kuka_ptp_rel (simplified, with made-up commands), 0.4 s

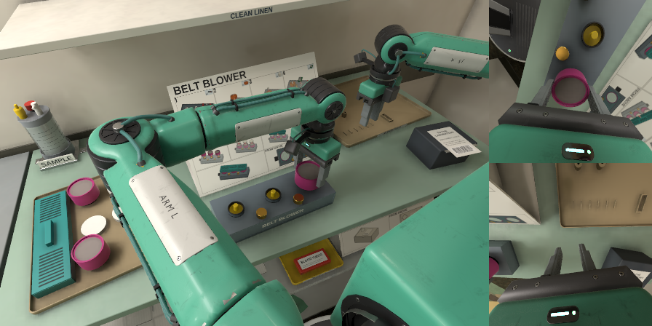R joints 80 67 -73 119 -89 99 49, 486 -338 121, -1 0 -100, 5 -100 0, 34. L joints 93 9 -92 107 92 -88 -166, 438 -80 90, 0 0 -100, 100 9 0, 67. Torso joints 557. Base. Camera 96 294 610, 62 -35 -70, -52 -85 -4

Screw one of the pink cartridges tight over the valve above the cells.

L: PTP_REL {A1 -0.12, A2 0.02, A3 0.12, A4 0.02, A5 -0.10, A6 -0.12, A7 18.53}
L: GRIP(77.3)
